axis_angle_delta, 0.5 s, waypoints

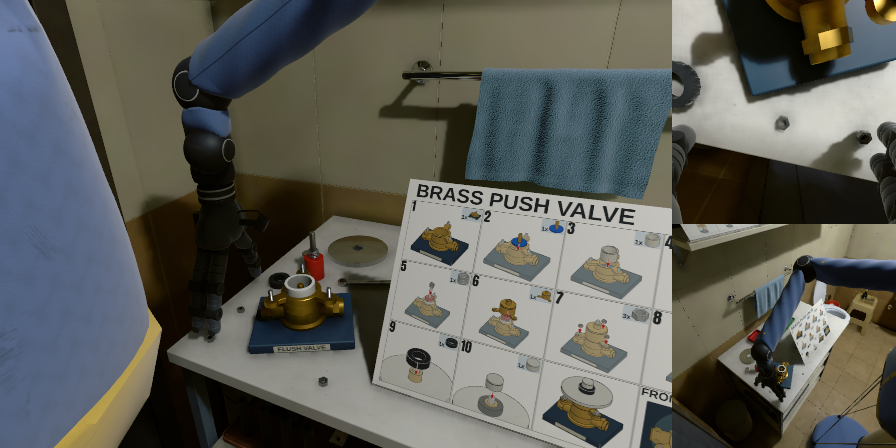R 612 158 843, -1 0 -100, -100 -9 1, 152, tips 0 -89 177, 15 91 178, -15 90 178. Camera 69 -281 1276, 84 36 -42, 37 -93 -4

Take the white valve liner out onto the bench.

position: 0.0 -0.7 1.5; rotation: 0.04 0.03 1.00 3.5; gripper: 12.4; thumb: 0.0 1.5 -0.1; index: 0.0 -2.0 0.0; middle: 0.0 -2.0 0.0
